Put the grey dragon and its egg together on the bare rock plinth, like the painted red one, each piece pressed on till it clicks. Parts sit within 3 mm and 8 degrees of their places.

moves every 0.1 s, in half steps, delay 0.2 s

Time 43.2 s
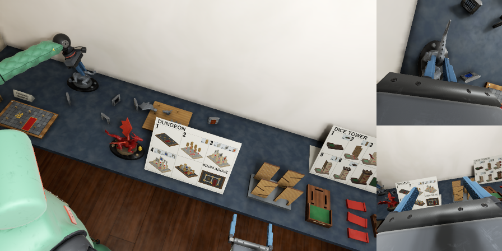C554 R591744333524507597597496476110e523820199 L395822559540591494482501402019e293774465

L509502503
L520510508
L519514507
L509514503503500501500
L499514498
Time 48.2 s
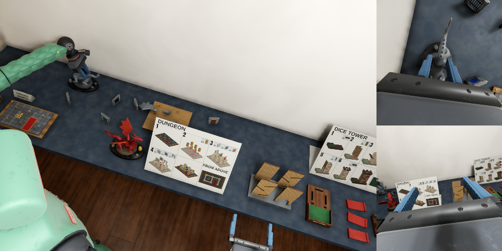C554 R591744333524507597597496476110e523820199 L398828561540591492480500402035e298779466

L498438494501498497500
L514420488501498497530
L542420479501498497500
L570430468499498496500
L585450462498496497500
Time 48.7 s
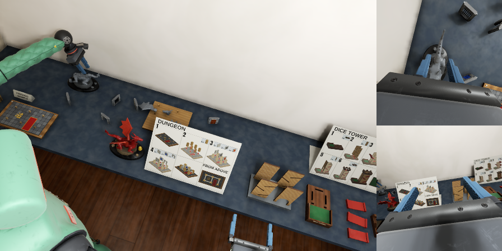C554 R591744333524507597597495476110e523820199 L401813559542591493482501402062e297773468

L592466461498496497500e551538519
L595478458499498496500e557548517
L597488457499498496500e560544518
L598494456499498496500e563542518
L599500458499498496500e567544518
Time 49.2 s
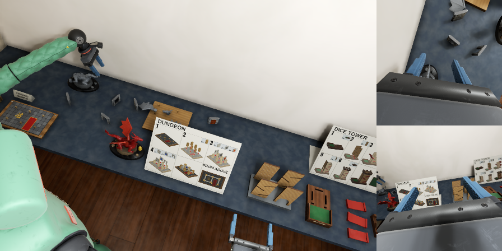C554 R591744333524507597597496476110e524820199 L423805550544589493484500401065e305780471

L598506459499498496500e570546516
L598510459499498496500e570546511
L594518461499498496500
L596526460499498496500
L593530462499496496500
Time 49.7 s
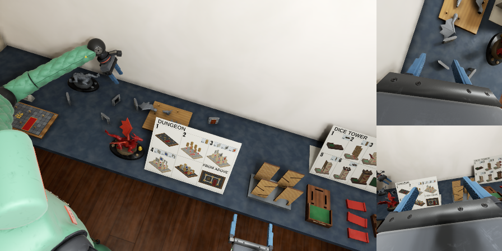C554 R591744333524507597597496476110e524820199 L450807540548588493486500401065e321790475

L591538463
L585546465501498497500e573548494
L580554468499498496500
L569566473499496496500
L553568482499496496500
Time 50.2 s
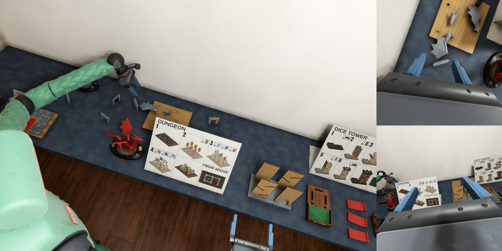C554 R591744333524507597597496476110e523820199 L478820530551586494489499401065e342804475

L534558489
L517540496
L506520498
L501504497
hold
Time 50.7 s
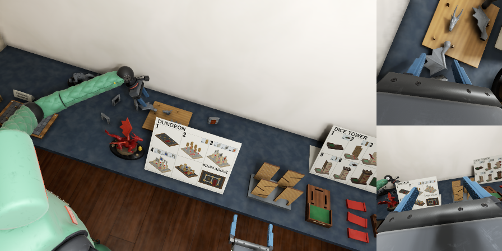C554 R591744333524507597597496476110e523820199 L487834527552585494490499400065e349811472

hold
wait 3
L497498502
L495498503
hold
L497498499
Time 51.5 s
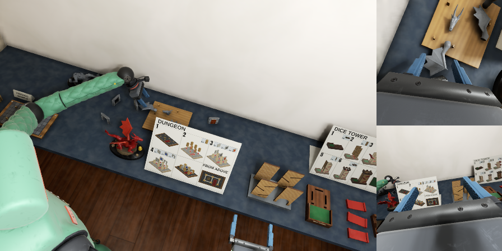C554 R591744333524507597597496476110e523820199 L487834527552585494490499400065e349811472

hold
L499500498502500499510
L505510497
L512522497
L521536496
L526540495
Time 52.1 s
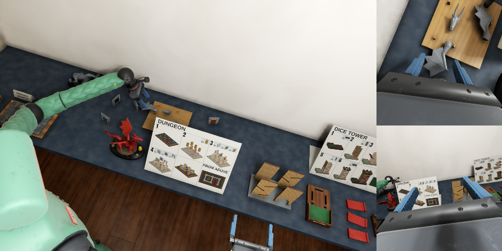C554 R591744333524507597597496476110e523820199 L488837527553585495490500400075e350812471

L523534494499500498500e534524489
L515524497
L504512499
hold
hold
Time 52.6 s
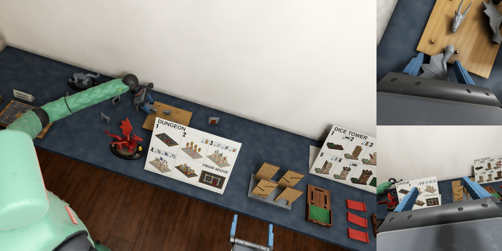C554 R591744333524507597597496476110e523820199 L493845526553585494490499400075e354816469

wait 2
L500500500
L502500499500500500460
L502500499500500500460
L500500500502500499460
L498498501502500499460
L497498499500500500490
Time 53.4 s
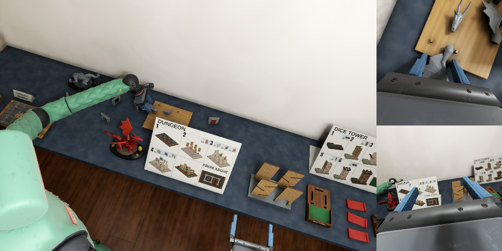C554 R591744333524507597597496476110e523820199 L494845526553585494490499401042e355816469

L497498499500500500490
L497498499500500500490
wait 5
L497484499
L497468499501502502500
L494458499501512509500
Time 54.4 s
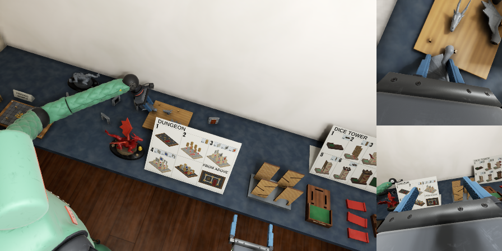C554 R591744333524507597597496476110e523820199 L494845526553585494490499401041e355816469

L492458498500522514500
L488454501502526518500
L482452502503530519500
L476452504504530521500
L472452504504530521500
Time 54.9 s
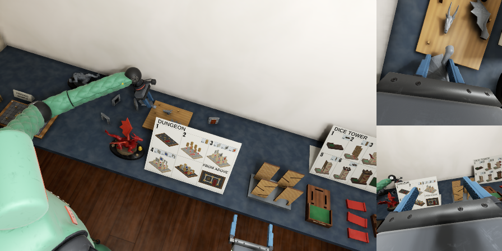C554 R591744333524507597597496476110e523820199 L492835526541590487474499404041e359806477

L468450507506530520500
L466452511507530522500
L461452514509532521500e520462523
L457454514511532519500
L453456517511530519500e501452523
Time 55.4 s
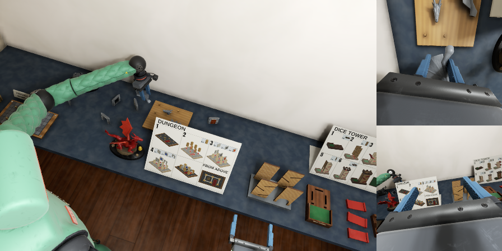C554 R591744333524507597597496476110e523820199 L485823528521596484450497413041e362796483

L451454521512530518500e488428532
L447456521513530516500e474412534
L442456524513530516500e471424524
L440458526514530514500e472440516
L437460528514530514500e468440514
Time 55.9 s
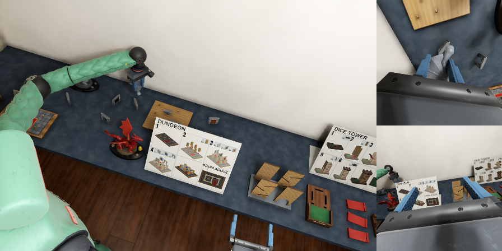C554 R591744333524507597597496476110e523820199 L471811534498600493426494433041e355775492

L432460528516530513500e461444509
L427462532518530512500
L426466533517530511500
L421466536517530511500
L416470539518530509500
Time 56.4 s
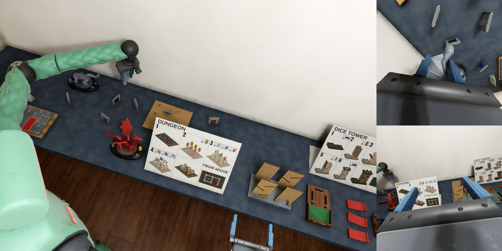C554 R591744333524507597597496476110e523820199 L453801542486598511411493456041e341761493

L410472541520530508500
L408478542521530506500
L403482545521528506500
L402492544519526504500
L402500544518524502500
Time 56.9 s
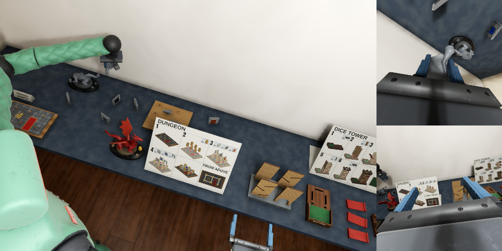C554 R591744333524507597597496476110e523820199 L429794553485593533402491482041e318752487

L403512543516522502500
L408524539513520501500
L415544538513518501500
L427560532512516499500
L445574522509512499500
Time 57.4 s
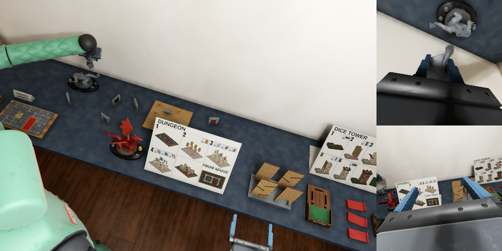C554 R591744333524507597597496476110e524820199 L403798566492587549401490502041e297744475

L464578512507508500500
L484566506
L496546501502502499500
L499520496
L499502496
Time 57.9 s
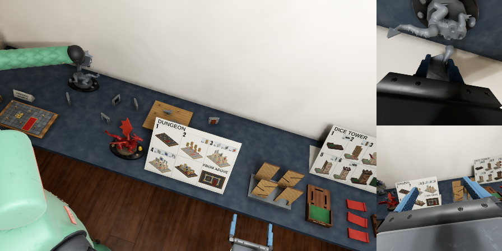C554 R591744333524507597597495476110e524820199 L393817571496584555401489509041e292744472

hold
hold
hold
hold
hold
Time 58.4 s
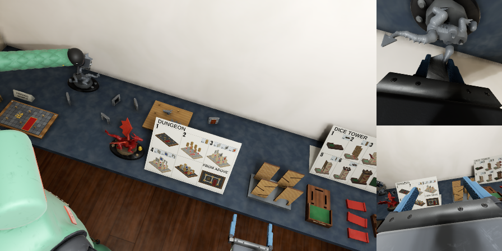C554 R591744333524507597597496476110e524820199 L392820571497584555401490510041e292744472

hold
L502494496
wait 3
L502504496
L504510495499500503500
L502514496
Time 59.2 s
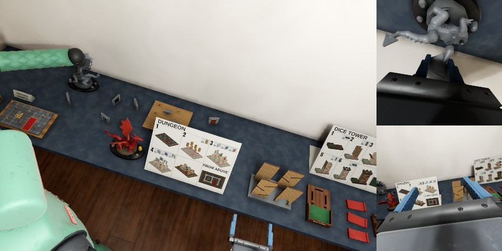C554 R591744333524507597597496476110e524820199 L393820571497584555401490509041e293744472

L501514497
hold
L501500497
hold
hold
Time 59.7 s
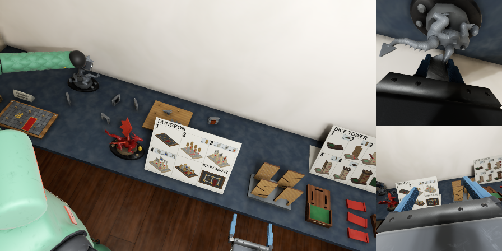C554 R591744333524507597597495476110e524820199 L393824570496584554401489510041e294746473

L501494497
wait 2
L501502497
L501510497
L501516497
L501522497
L501524497
